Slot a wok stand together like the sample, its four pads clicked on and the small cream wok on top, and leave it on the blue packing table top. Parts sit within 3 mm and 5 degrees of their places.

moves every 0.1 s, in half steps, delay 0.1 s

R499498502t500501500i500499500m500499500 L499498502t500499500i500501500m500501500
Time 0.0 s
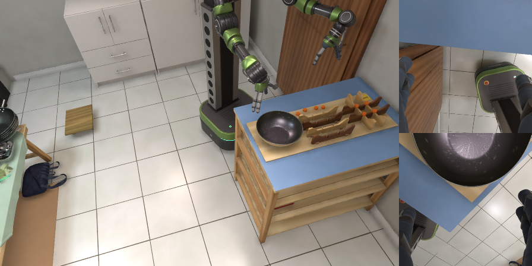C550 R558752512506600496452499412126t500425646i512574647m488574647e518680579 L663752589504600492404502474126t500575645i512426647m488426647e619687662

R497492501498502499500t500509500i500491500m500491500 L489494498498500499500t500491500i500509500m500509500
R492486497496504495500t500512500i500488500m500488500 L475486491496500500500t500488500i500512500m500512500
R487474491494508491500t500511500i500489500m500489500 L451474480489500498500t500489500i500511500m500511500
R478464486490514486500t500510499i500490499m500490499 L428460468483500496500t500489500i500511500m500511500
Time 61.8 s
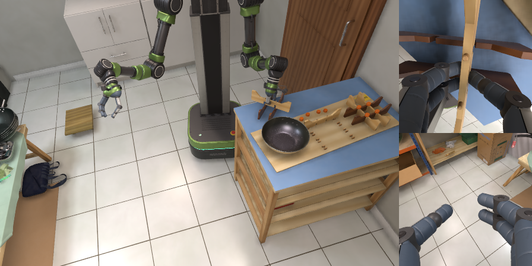C550 R369735485481557420403500523032t500475646i512524647m488524647e411747590 L577779537507599511448513416003t500510645i512490646m488490646e557761618

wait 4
L503498499
hold
L502500501
hold
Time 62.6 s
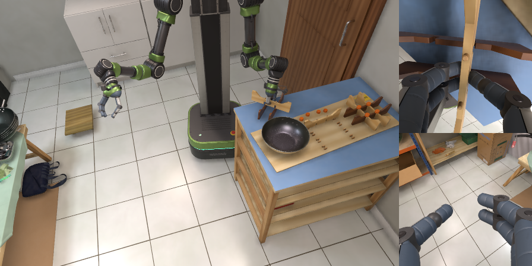C550 R369735486481557420403500523032t500475646i512524647m488524647e411747590 L578779537507599511448513416003t500510645i512490646m488490646e558761618

hold
L500504500501498498500
L500512500502498497500
L500518500502498497500i500521489m500519490
L500522500502498497500
L500524500502498497500
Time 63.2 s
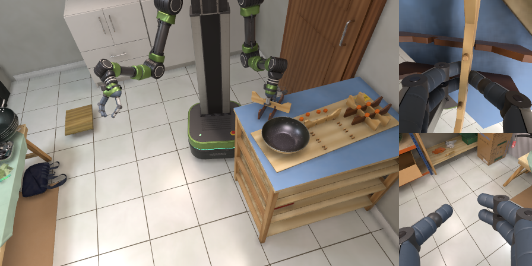C550 R369735486481557420403500523032t500475646i512524647m488524647e411747590 L577781537509599512449515415003t500510645i512490646m488490646e557761619

L502524501501498498500
L502516501
hold
hold
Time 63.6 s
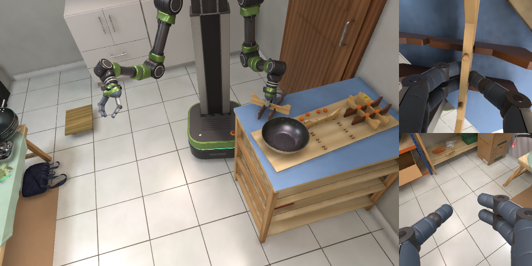C550 R369734486481557420403500523032t500475646i512524647m488524647e411747590 L577785537509599513450516415003t500510645i512490646m488490646e557761620

hold
hold
hold
hold
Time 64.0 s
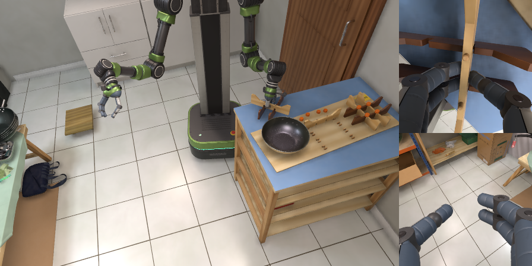C550 R369735486481557420403500523032t500475646i512524647m488524647e411747590 L577785537509599513450516415003t500510645i512490646m488490646e557761620

hold
L502508501
L503518502
L503528502
L503530502
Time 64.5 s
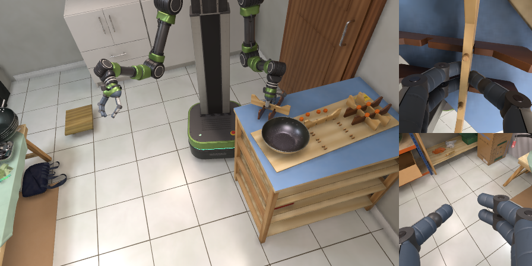C550 R369735486481557420403500523032t500475646i512524647m488524647e411747590 L577786537509599513450516415003t500510645i512490646m488490646e557761621

L501532503
L501532503
L501534503
L502534501
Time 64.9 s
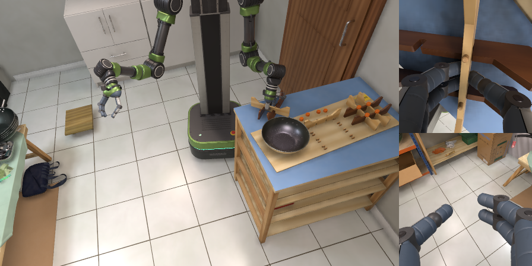C550 R369734486481557420403500523032t500475646i512524647m488524647e411747590 L577790537510599513450516415003t500510644i512490646m488490646e556761622

L501520503
L502502501t500483492i500516493m500515493
L501498503t500494498i500506498m500506498
Lt500501500i500499500m500499500
